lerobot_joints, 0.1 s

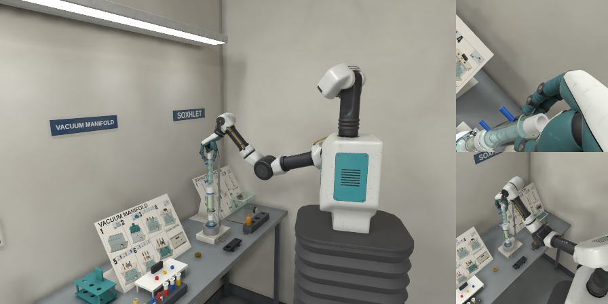R joints 64 19 75 16 -103 -5, 620 -376 441, -2 0 -100, 100 -2 -2, 28, tips 15 24 124, 23 66 126, 6 66 125, -10 43 56, -22 42 51. Torso joints 455. Base. Camera 90 1046 766, 28 -94 -19, -96 -29 -1
{"j1.pos": 63.6, "j2.pos": 18.9, "j3.pos": 74.8, "j4.pos": 16.2, "j5.pos": -103.3, "j6.pos": -4.6, "grip.pos": 29, "thumb_x.pos": 15.4, "thumb_y.pos": 23.6, "thumb_z.pos": 124.4, "index_x.pos": 23.2, "index_y.pos": 66.0, "index_z.pos": 125.7, "middle_x.pos": 6.1, "middle_y.pos": 66.3, "middle_z.pos": 125.0, "ring_x.pos": -10.2, "ring_y.pos": 42.8, "ring_z.pos": 55.7, "little_x.pos": -21.8, "little_y.pos": 41.8, "little_z.pos": 51.0, "t1.pos": 454.8, "forward.pos": 0.0, "left.pos": 0.0, "turn_left.pos": 0.0}

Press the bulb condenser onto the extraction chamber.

{"j1.pos": 62.7, "j2.pos": 19.0, "j3.pos": 75.3, "j4.pos": 16.4, "j5.pos": -102.9, "j6.pos": -4.5, "grip.pos": 13, "thumb_x.pos": 18.4, "thumb_y.pos": 54.7, "thumb_z.pos": 114.2, "index_x.pos": 20.8, "index_y.pos": 47.6, "index_z.pos": 119.5, "middle_x.pos": 5.4, "middle_y.pos": 52.2, "middle_z.pos": 118.9, "ring_x.pos": -10.5, "ring_y.pos": 42.3, "ring_z.pos": 56.2, "little_x.pos": -21.4, "little_y.pos": 41.7, "little_z.pos": 51.0, "t1.pos": 454.8, "forward.pos": 0.0, "left.pos": 0.0, "turn_left.pos": 0.0}
